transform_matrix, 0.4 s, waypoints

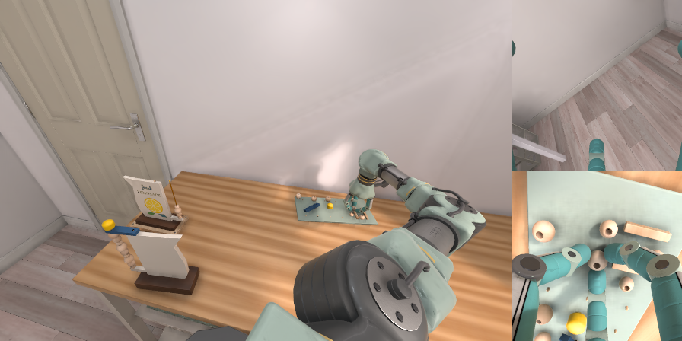R 63 -799 805, 3 -12 -99, -21 97 -12, 16, tips 0 -15 147, 14 8 147, -14 9 147. L 378 487 1234, 97 4 -25, 6 -100 4, 142, tips 0 82 147, 71 -41 147, -71 -41 147. Base. Head -56 33. Camera 71 -74 1373, 47 -70 -54, -83 -56 0
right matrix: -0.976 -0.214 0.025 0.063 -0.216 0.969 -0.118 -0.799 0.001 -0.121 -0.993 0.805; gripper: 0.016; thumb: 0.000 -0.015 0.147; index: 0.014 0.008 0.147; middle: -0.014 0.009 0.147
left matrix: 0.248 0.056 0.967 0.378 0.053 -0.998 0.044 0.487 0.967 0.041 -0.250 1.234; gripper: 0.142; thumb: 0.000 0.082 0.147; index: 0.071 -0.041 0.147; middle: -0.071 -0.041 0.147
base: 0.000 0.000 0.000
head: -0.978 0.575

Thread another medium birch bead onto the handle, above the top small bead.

right matrix: -0.976 -0.214 0.026 0.063 -0.216 0.969 -0.118 -0.799 0.001 -0.121 -0.993 0.813; gripper: 0.001; thumb: 0.000 -0.012 0.145; index: 0.009 0.005 0.144; middle: -0.010 0.005 0.144
left matrix: 0.248 0.056 0.967 0.379 0.053 -0.998 0.044 0.486 0.967 0.041 -0.250 1.234
